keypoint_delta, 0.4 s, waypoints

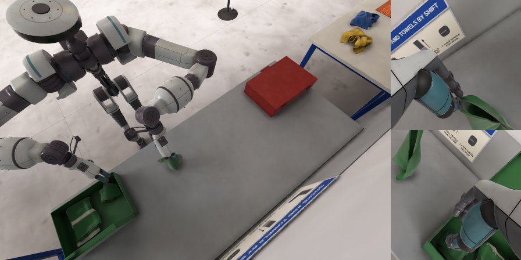R -567 964 213, 0 100 0, 83 0 -56, 45, tips 21 25 154, 30 91 155, 6 91 155. L -198 892 284, 1 100 0, -60 0 80, 0, tips 21 -39 152, 30 -60 154, 5 -56 152. Base. Camera 1988, -6 90 42, 100 7 0

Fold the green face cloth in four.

R488501496497499503505499498t500500500i500500500 L488500496t503470489i499519490m502506497 B503511502
